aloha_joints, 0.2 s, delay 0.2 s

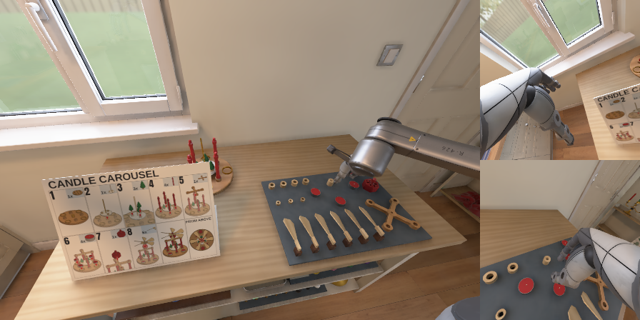R joints 28 84 -30 119 -135 82 -78, 538 -447 899, 19 8 -98, 57 -82 4, 15, tips 15 29 134, 16 73 135, 7 47 80, -10 44 71. L joints 61 123 -37 129 100 -70 51, 455 480 1227, 0 -1 -100, -97 -26 0, 104, tips 9 10 133, 25 -112 135, 6 -113 135, -11 -113 131. Torso joints 682. Base. Camera 136 -14 1389, 74 -12 -66, -16 -99 0
[1.072, 2.150, -0.644, 2.259, 1.738, -1.227, 0.896, 1.00, 0.009, 0.010, 0.133, 0.025, -0.112, 0.135, 0.006, -0.113, 0.135, -0.011, -0.113, 0.131, 0.483, 1.470, -0.530, 2.078, -2.364, 1.436, -1.357, 0.14, 0.015, 0.029, 0.134, 0.016, 0.073, 0.135, 0.007, 0.047, 0.080, -0.010, 0.044, 0.071, 0.682, 0.000, 0.000, 0.000]

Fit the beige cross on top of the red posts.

[1.071, 2.148, -0.643, 2.259, 1.736, -1.228, 0.897, 1.00, 0.009, 0.010, 0.133, 0.025, -0.112, 0.135, 0.006, -0.113, 0.135, -0.011, -0.113, 0.131, 0.285, 1.641, -0.487, 2.064, -2.346, 1.381, -1.065, 0.14, 0.016, 0.029, 0.134, 0.016, 0.073, 0.135, 0.007, 0.047, 0.080, -0.010, 0.044, 0.071, 0.682, 0.000, 0.000, 0.000]
